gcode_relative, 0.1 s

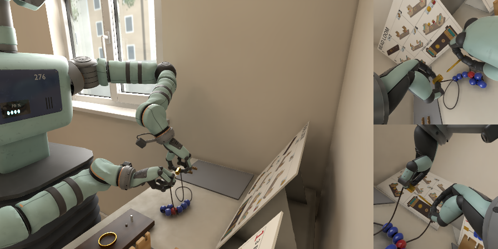R 471 91 910, 66 36 -66, 72 -4 70, 0, tips 15 32 91, 16 42 92, 6 38 52. L 459 168 916, -10 13 -99, -99 -10 8, 1, tips 15 -30 89, 16 -49 91, 5 -37 53. Base. Camera 686 -384 1242, -33 91 -27, 94 34 0

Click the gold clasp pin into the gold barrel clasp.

T2 G91 G1 X0.0 Y0.0 Z0.0 A0.0 B0.0 C0.0 S0.0
